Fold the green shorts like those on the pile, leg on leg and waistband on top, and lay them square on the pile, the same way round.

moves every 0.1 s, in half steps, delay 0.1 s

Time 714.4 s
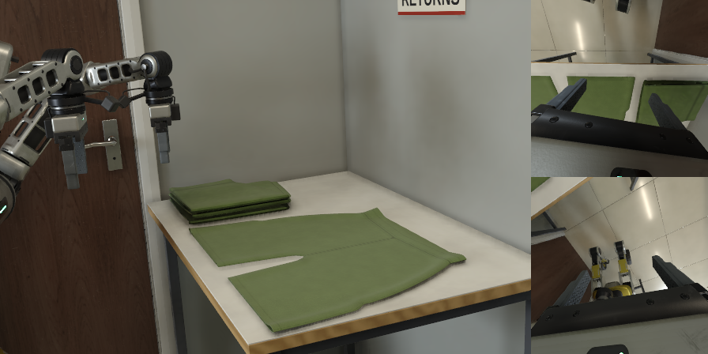C515 R404577571500600500513500401110e376543508 L433587653500600500487500599110e370545686

hold
B503500499
B511500498
B521500495
B532500493
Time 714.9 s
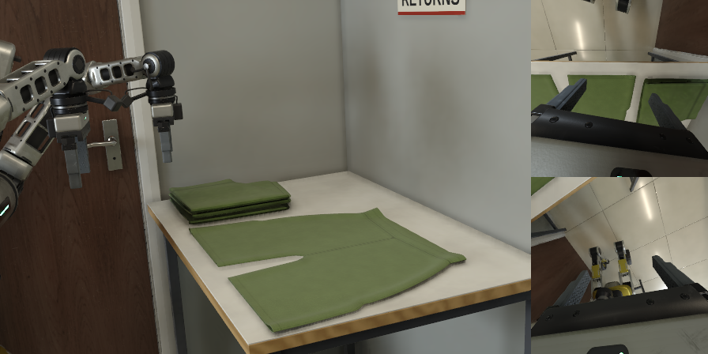C515 R407577571500600500512500401110e377543508 L436586653501600500487500599110e372545686

B542500490
B550499489
B557499487
B562499486
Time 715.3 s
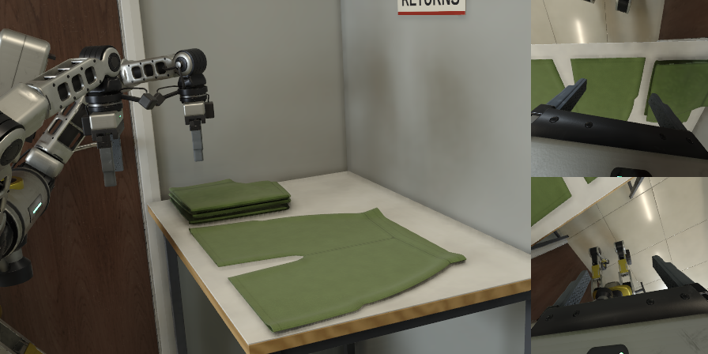C515 R425577570500600500509500400110e392543508 L457587652500600500490500600110e391545686

B565499485
B567499485
B567499485
B565499485
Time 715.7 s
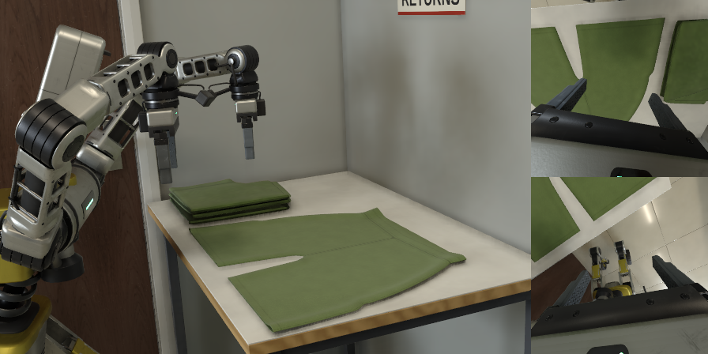C515 R452577569500600500505500400110e416543508 L488587649500600500495500600110e423545686

B561499486
B556500487
B549500488
B541500490
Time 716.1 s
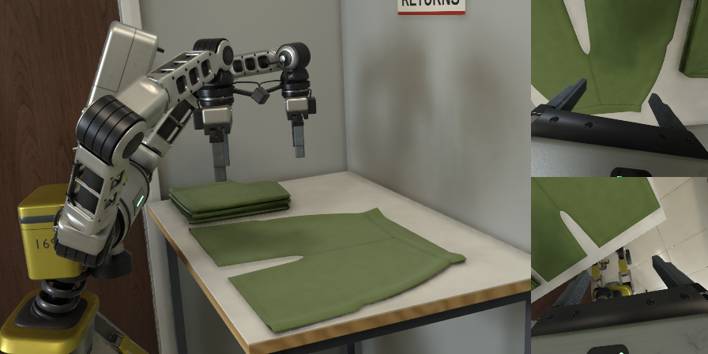C515 R477577566500600500501500400110e438543507 L516587645500600500499500600110e453545685

B532499493
B521499495
B510500498
hold
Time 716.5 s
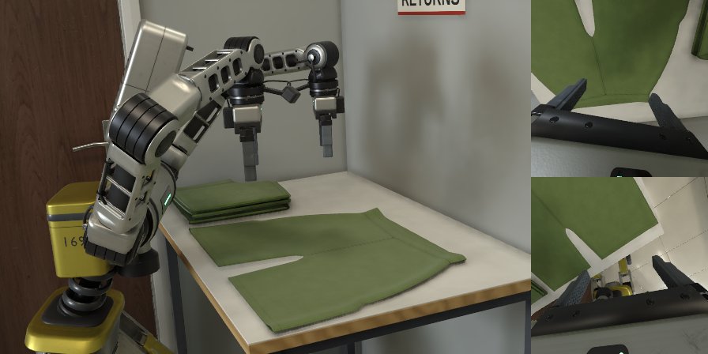C515 R489577564500600500499500400110e451543506 L529587642500600500501500600110e470545683

hold
hold
hold
hold
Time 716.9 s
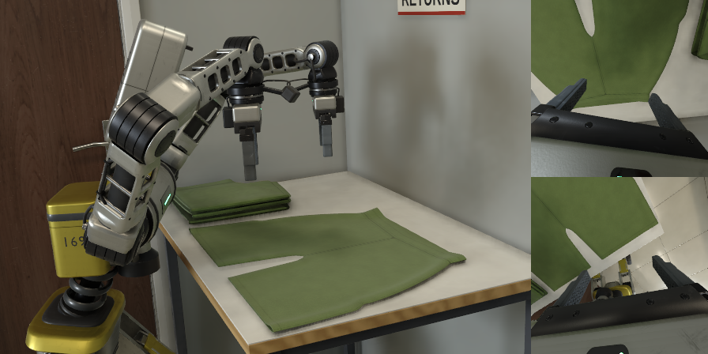C515 R488577565500600500499500400110e451543506 L529587643500600500501500600110e470545683

R499502510502502501500 L502502504498488499500
R498504517502504504500 L506506508498476496500
R498506524502504504500 L506508511497472495500
R499508526502504504500 L506508511497470495500
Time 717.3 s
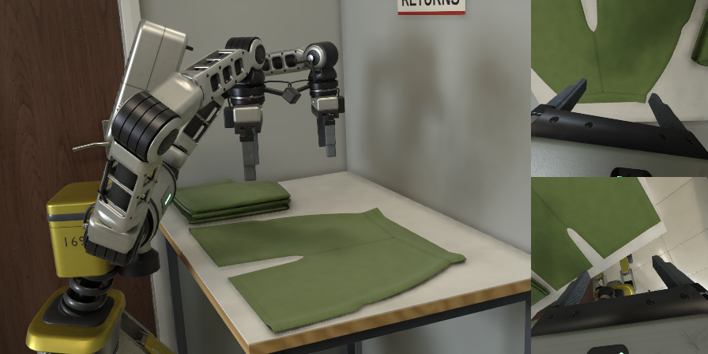C515 R488578567498600501497500400110e452542507 L529587644502600499490501599110e470545684

R498508527503506505500 L508508512497470495500e499508520
R496506529503506505500 L509508511497470495500e500510518
R495508530502506507500 L508508512497470495500
R497510531502506507500 L508508512497470495500e497506516
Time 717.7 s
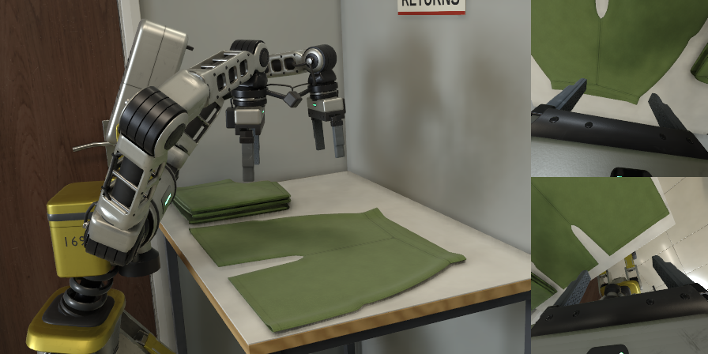C515 R487579573494600502493502400110e454541511 L531589646506600497468505594110e469546688

R495510533503506505500 L508508512497468495500e500510518
R497510534503506505500 L508510512497468495500
R494510534503506508500 L506510511497468495500
R494512537503508508500e509494523 L509510511497468495500e497506513
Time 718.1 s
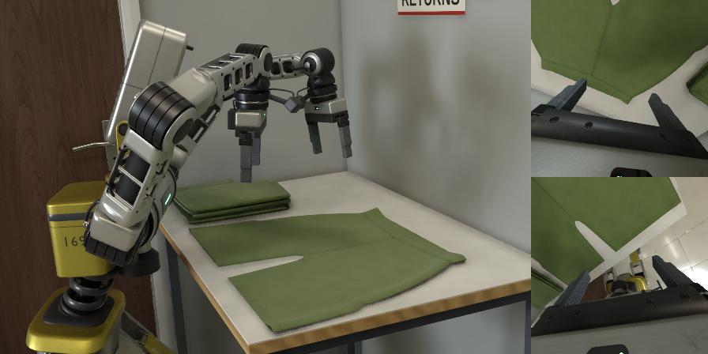C515 R486582581490599505488503401110e457540515 L533591649511599497446509584110e468547691

R494512537503508508500e507492525 L511510512497468495500e501512517
R493512539505508507500 L509510513495468493500e500510516
R493514539505508507500 L508512512497468492500
R493516539503508508500 L508512512498468493500e498506511
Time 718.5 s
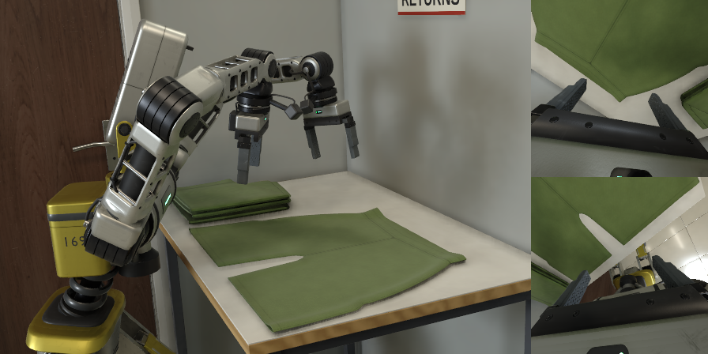C515 R485584589484598508482505402110e459539521 L535593651517599498428514568110e468549694

R493514542503508508500 L509510513497466495500e502512513
R492516543505508510495 L509512513497466495495
R489516543505508510500 L509512513497466495500
R490516542503510508495 L511512512497466495496
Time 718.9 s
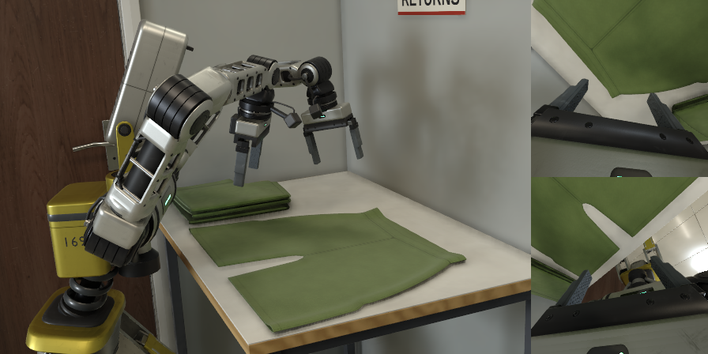C515 R483588598478597512475506403105e463539526 L537596654521598500414519547105e468550697

R489516543503510508500e510498525 L509512513495466493500e501506508
R489516543505508510495e509498526 L509512513495466493496
R489518543505508510500 L509512513497466495500e503508508
R489520543505510510495 L511512512498466493495e506512508
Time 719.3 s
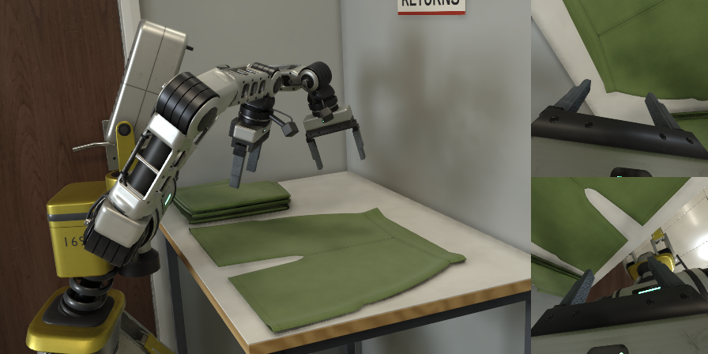C515 R481591607473595516468507405095e466539532 L539599657525597504406524523097e467551698

R488520545505510510500 L509514513498466493500
R486518544505510510495 L509514513495464493496
R486518544505510510500 L509514513495464493500e505508504
R486520544503510508495 L511514512495466493495e508514507
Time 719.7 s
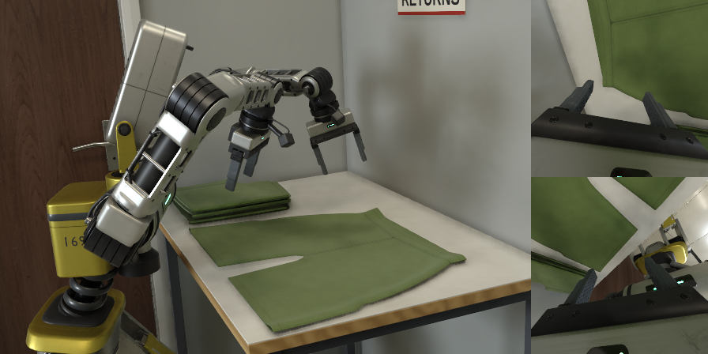C515 R477596618467592522460507409085e469540539 L541602660529595509405529493088e468553699

R485520545505508510500 L511514512492468493500e505514510
R483520544505508510495 L511514512488468490496e497510513
R483520544503510508500 L512514510486468488500
R483520544505508507495 L511514509486470488495
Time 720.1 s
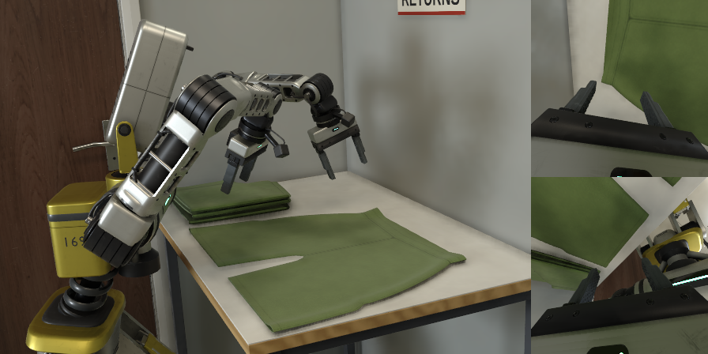C515 R474600626462589526454507411075e472541544 L543605663532594509410533471079e469555701

R485520542505508507500 L511514509485470490500e497514519
R483522541503508508495 L512514510485470490496e500522521
R483522541503508508500 L512516510486470488500e500520518
R482522540505508507495 L512516510486470488495e497512513
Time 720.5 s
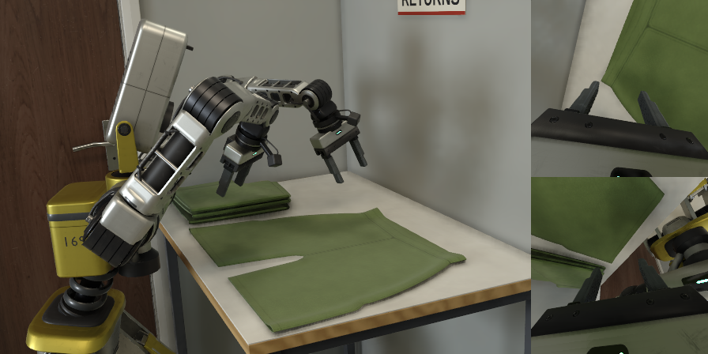C515 R471605636459586531449506414065e474543550 L546608665538592507423536448070e468558705

R482522540505508507500 L512516510485470490500
R482524540503506508495 L512516510485470490496
R483524538503506508500 L512518510486470488500e500516513
R483522535503506505500 L512516510488472490500e501522514
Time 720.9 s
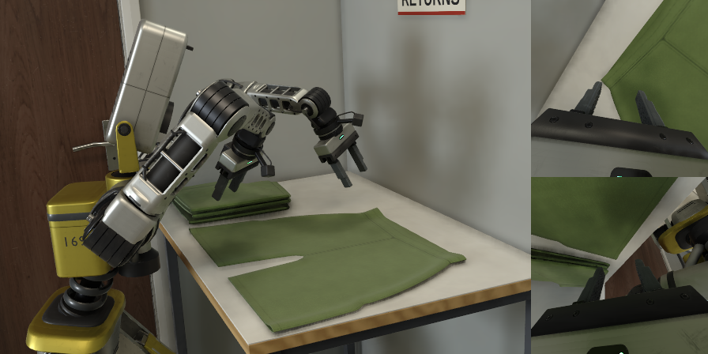C515 R467610644456583535444505417055e476546556 L549611667544589507440535428061e467561707

R489512522e516520509 L508508507492482493500e502516510
R496504507502502501500e533536489
Re541546483
Re542552486
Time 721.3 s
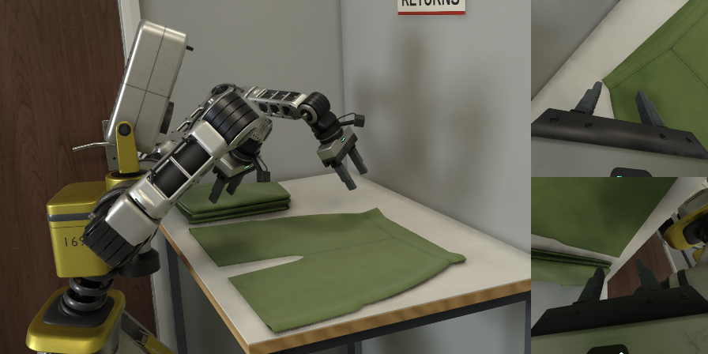C515 R465612648455581537442505419055e480551558 L550613668547588508450534420061e468564709

Re539554489
Re536558492
Re535564496
Re531566501
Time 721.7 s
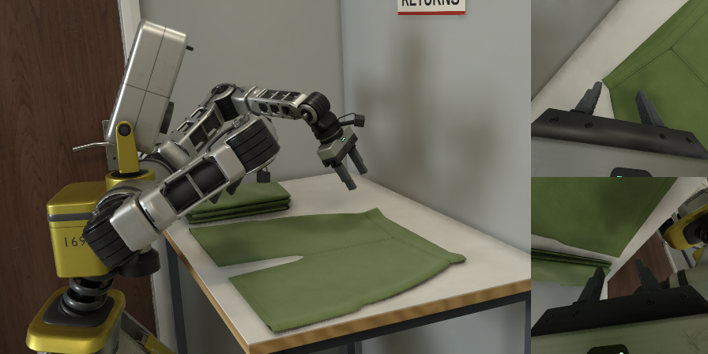C515 R465612648455581538442505419055e489563556 L550613668547588508450534420061e468564709

R496504507500502503495e525562508 L503504503497494497495
R487514521502504504500e516548519 L508510507492484493500
R481520531503506505500 L509516511488474492500
R480522535503506505500 L512518510485470490500
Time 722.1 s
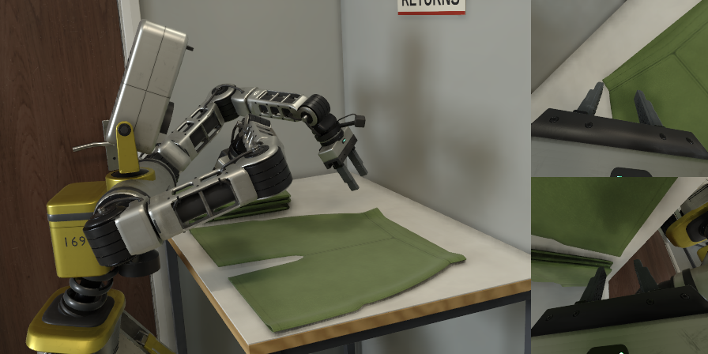C515 R462614652454579540439505421050e494577559 L551615670549587509460531414056e468565710

R482524532502506507500 L512518510486470488500
R482524532502506507500 L512518510488472490500
R481522531503506505500 L512516510487472491500
R481520528503506505500 L512516510485472490500e505518507
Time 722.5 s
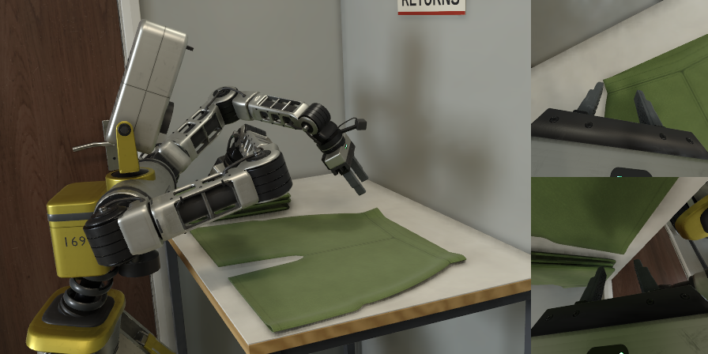C515 R459619658453577543436503423050e494579563 L554618671553584511480525405056e468566710

R482520527503506505500 L512516510486472488500e506522508
R484520528503506505500 L509518511488472490500
R483520525502506504500 L511516509488474490500
R485518524502506504500 L512516510488474490500
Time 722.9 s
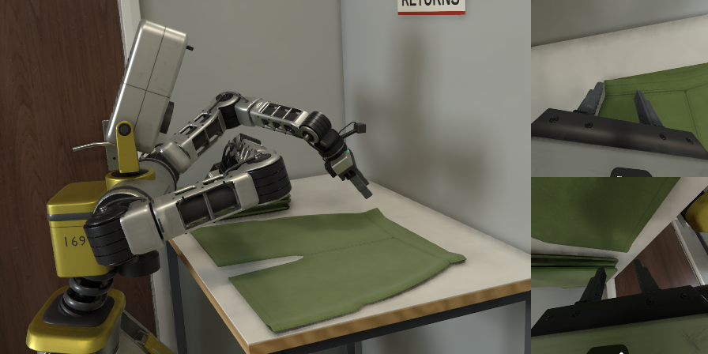C515 R455623664451574546433502426050e494582567 L556622674557581514502516401056e469570712

R486516522502504504500 L512518510489474491500
R486516522503504505500 L511518509488474492500
R486516519502504504500 L511516509487474491500
R487514518502504504500 L511516509488474490500
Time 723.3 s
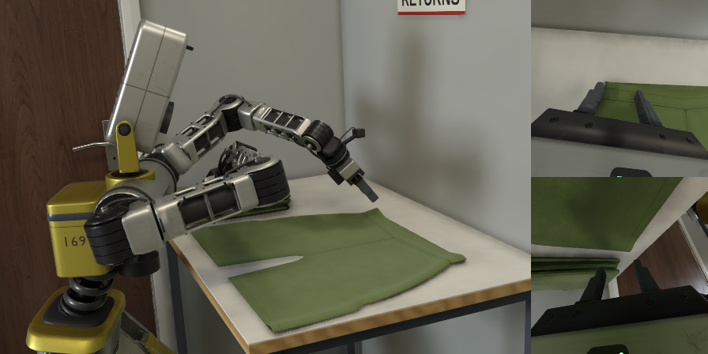C515 R452627669450572549430501428050e493584571 L559626676559578519522506403056e471572711

R491510513 L508512507491480492500
R496506507 L505506504
R499502502 L502500501
L500500500500500500500
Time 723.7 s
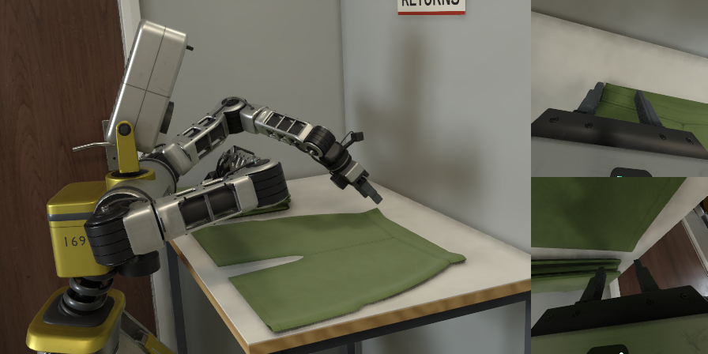C515 R450629672450571550429500429050e493586574 L560628677561577521534500406056e472573711

hold
hold
R500512500 L498514499
R501524498 L498528499
R503530500 L500534500
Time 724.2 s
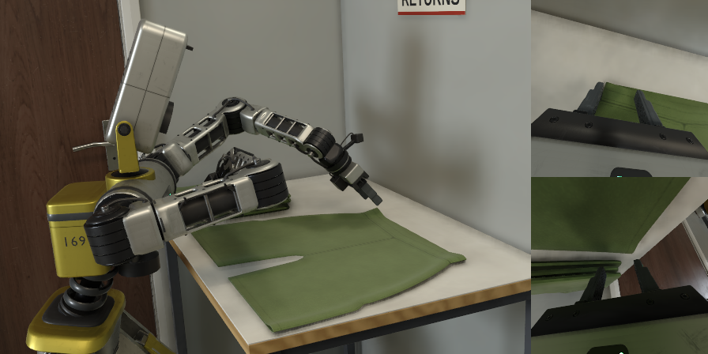C515 R450631671450571550429500429050e493586574 L560630677561577521534500406056e472574711

R503528500 L500532500
R501526498 L499528502
R501522498 L499526502
R500518500 L500520500
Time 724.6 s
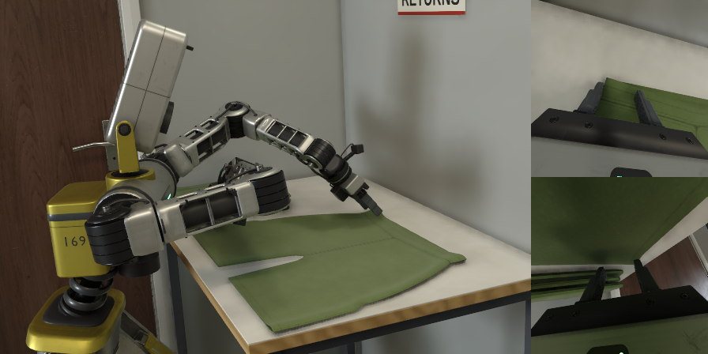C515 R451637671450571550429500429050e493590574 L560637677561577521534500406056e474577711

R500514500 L498516499e503516503
R500510500 L500510500e503514503
R501506498 L500508500e502508501
R501508498 L500510500
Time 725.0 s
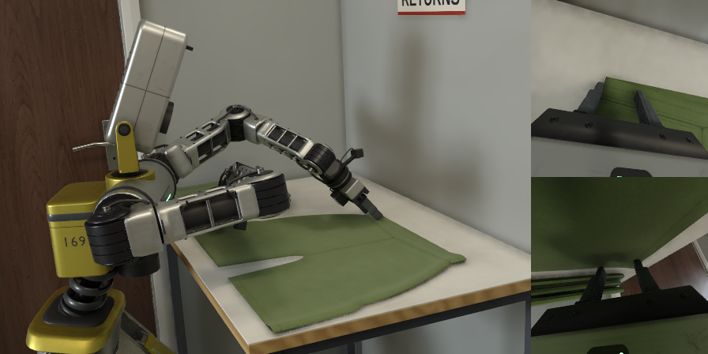C515 R451639671450571550429500429050e493591574 L560638677561576521534500406056e474579712

hold
R500510500
hold
R500508500498500499500
L499510502
R501508498498500499496 L499510502500500503496
R502508501 L500508500
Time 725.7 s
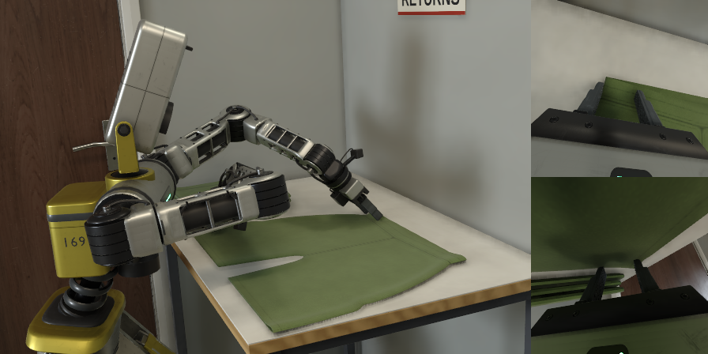C515 R451639671450570551429500430050e494591574 L560638677561576521534499406056e474579712

R503506503498500499496 L500506497500500503490
L501506496
R503506503498500499497 L501506496502500501497
R505506504 L502506494
